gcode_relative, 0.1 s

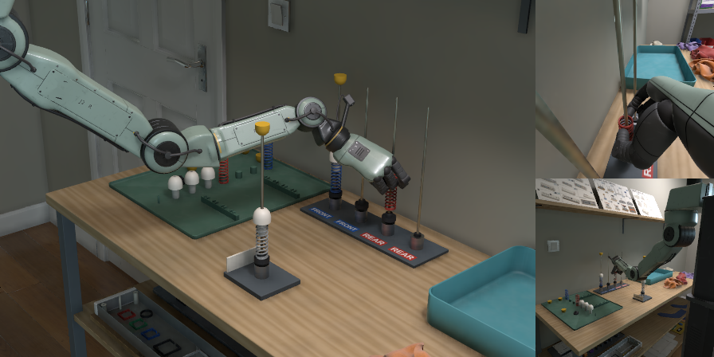R 893 -220 138, 62 6 -79, 11 -99 1, 11, tips 23 34 129, 24 75 131, 8 54 76, -13 52 68. Base. Camera -289 -1628 947, 47 79 -40, 86 -51 1

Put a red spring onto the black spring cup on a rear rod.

G91 G1 X-0.2 Y0.0 Z-0.3 A0.0 B0.0 C0.0 S0.0
